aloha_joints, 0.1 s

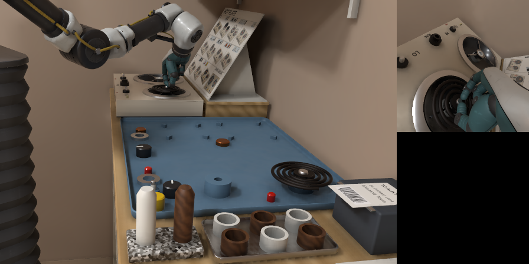R joints 47 -8 62 27 -90 -55, 608 -56 79, -3 2 -100, 42 91 1, 0, tips 17 35 107, 19 56 109, 6 45 63, -10 43 56, -22 41 51. Torso joints 423. Base. Camera -223 -1050 369, 66 68 -32, 73 -68 6
[0.827, -0.145, 1.081, 0.473, -1.578, -0.956, 0.00, 0.017, 0.035, 0.107, 0.019, 0.056, 0.109, 0.006, 0.045, 0.063, -0.010, 0.043, 0.056, -0.022, 0.041, 0.051, 0.423, 0.000, 0.000, 0.000]

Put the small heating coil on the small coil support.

[0.824, -0.144, 1.078, 0.474, -1.572, -0.959, 0.00, 0.019, 0.052, 0.096, 0.022, 0.041, 0.098, 0.006, 0.045, 0.063, -0.010, 0.043, 0.056, -0.022, 0.041, 0.051, 0.423, 0.000, 0.000, 0.000]
